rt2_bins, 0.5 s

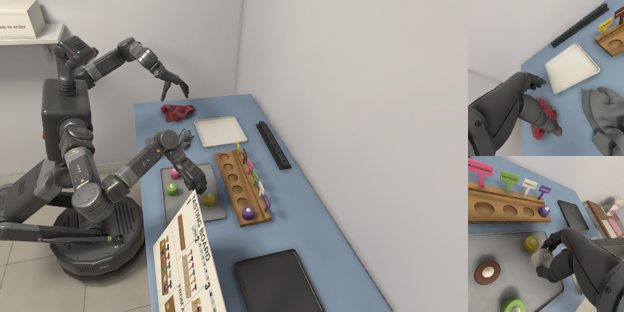R 441 -501 914, 0 0 -100, 62 -79 0, 35, tips 15 21 124, 24 71 125, 6 70 125, -10 41 61, -21 40 55. L 504 -9 1022, 0 0 -100, -100 0 0, 96, tips 15 12 123, 21 -106 124, 4 -106 125, -13 -107 122, -28 -104 102. Base. Camera 209 -1260 1770, 34 67 -66, 91 -40 7

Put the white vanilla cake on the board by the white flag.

0 197 99 129 128 128 128 202 128 128 128 128 128 128 128 128 128 128 128 128 128 128 128 128 128 128 128 128 128 0 128 128 128 128 128 128 128 128 128 128 128 128 128 128 128 128 128 128
